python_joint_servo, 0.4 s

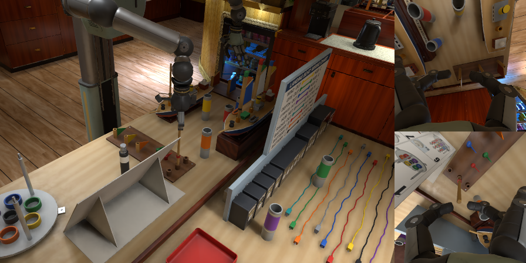R joints 101 29 -122 68 -68 19 1, 644 -284 1059, -1 0 -100, -62 79 1, 24, tips 0 -22 129, 23 103 129, 0 20 131, -23 102 129. L joints 118 38 -130 91 -68 22 115, 582 292 1142, 0 0 -100, -91 43 0, 32, tips 0 26 129, 23 -103 129, 0 -24 131, -23 -103 129. Torso joints 901. Base. Camera 1176 -1120 1726, -39 72 -57, 85 52 7
right.servo_j([1.758, 0.510, -2.136, 1.184, -1.188, 0.329, 0.024])
right.gripper.move(0.024)
right.move_thumb(0.000, -0.022, 0.129)
right.move_index(0.023, 0.103, 0.129)
right.move_middle(0.000, 0.020, 0.131)
right.move_ring(-0.023, 0.102, 0.129)
left.servo_j([2.065, 0.661, -2.264, 1.592, -1.183, 0.376, 2.002])
left.gripper.move(0.032)
left.move_thumb(0.000, 0.026, 0.129)
left.move_index(0.023, -0.103, 0.129)
left.move_middle(0.000, -0.024, 0.131)
left.move_ring(-0.023, -0.103, 0.129)
torso.move(0.901)
base.move(0.000, 0.000, 0.000)

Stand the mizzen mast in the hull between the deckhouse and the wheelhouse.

right.servo_j([1.693, 0.488, -2.141, 1.140, -1.142, 0.301, 0.022])
right.move_thumb(0.000, -0.021, 0.129)
right.move_index(0.023, 0.102, 0.129)
right.move_ring(-0.023, 0.102, 0.130)
